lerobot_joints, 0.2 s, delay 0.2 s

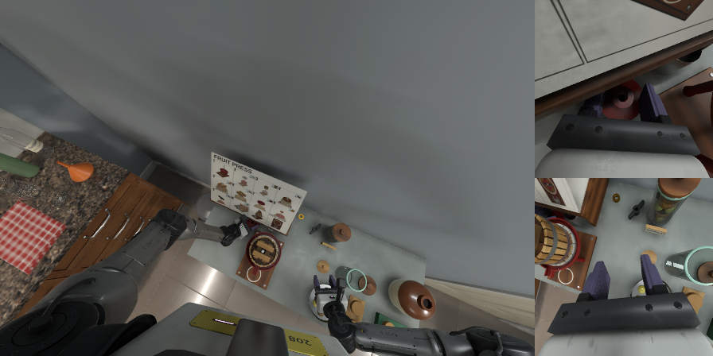R joints 14 56 -109 124 -45 -72 -75, 138 -224 241, 63 14 -76, 21 -98 0, 50. L joints 30 20 -122 55 -82 -38 -29, 323 116 35, 57 -59 -58, -72 -69 0, 52. Torso joints 680. Base. Head 11 69. Camera 215 11 1023, 36 7 -93, 19 -98 0
{"right_j1.pos": 13.8, "right_j2.pos": 56.4, "right_j3.pos": -108.8, "right_j4.pos": 124.2, "right_j5.pos": -44.9, "right_j6.pos": -71.6, "right_j7.pos": -75.3, "right_grip.pos": 53, "left_j1.pos": 29.8, "left_j2.pos": 20.4, "left_j3.pos": -122.2, "left_j4.pos": 54.7, "left_j5.pos": -81.6, "left_j6.pos": -38.4, "left_j7.pos": -29.1, "left_grip.pos": 55, "t1.pos": 680.0, "forward.pos": 0.0, "left.pos": 0.0, "turn_left.pos": 0.0, "pan.pos": 11.2, "tilt.pos": 68.7}

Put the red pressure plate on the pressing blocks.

{"right_j1.pos": 13.8, "right_j2.pos": 56.4, "right_j3.pos": -108.8, "right_j4.pos": 124.2, "right_j5.pos": -44.9, "right_j6.pos": -71.6, "right_j7.pos": -75.3, "right_grip.pos": 53, "left_j1.pos": 29.7, "left_j2.pos": 20.4, "left_j3.pos": -122.2, "left_j4.pos": 54.8, "left_j5.pos": -81.5, "left_j6.pos": -38.4, "left_j7.pos": -29.3, "left_grip.pos": 0, "t1.pos": 680.0, "forward.pos": 0.0, "left.pos": -0.2, "turn_left.pos": 0.0, "pan.pos": 11.1, "tilt.pos": 68.7}
